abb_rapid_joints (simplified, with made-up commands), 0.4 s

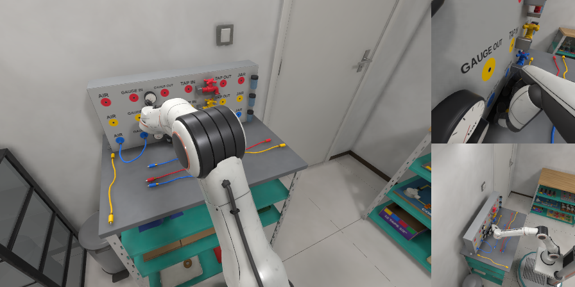R joints -8 29 89 -67 57 118, 793 -29 -1, 47 8 -88, 10 -99 -4, 11, tips 25 44 155, 25 90 157, 8 62 105, -14 58 93, -30 56 85. Torso joints 358. Base. Head -23 38. Camera 21 122 586, 72 -31 -62, -40 -92 0
MoveAbsJ [-7.9,29.2,89.4,-66.6,56.9,118.1], v10, fine, tool0;
g_MoveTo 11.1;
Set_thumb [25.0,43.5,154.8];
Set_index [25.3,90.0,156.9];
Set_middle [8.4,61.9,104.9];
Set_ring [-13.7,57.6,93.1];
Set_little [-30.2,55.5,84.7];
Set_torso [357.5];
Set_base [0.0,0.0,0.0];
Set_head [-23.5,38.5];

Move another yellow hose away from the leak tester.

MoveAbsJ [-8.4,25.1,96.2,-68.0,55.3,121.8], v80, fine, tool0;
g_MoveTo 10.7;
Set_thumb [24.0,43.5,154.8];
Set_index [25.2,89.9,157.0];
Set_middle [8.3,62.1,105.1];
Set_ring [-13.7,57.6,93.2];
Set_little [-30.0,55.6,84.7];
Set_base [0.0,-0.1,0.0];
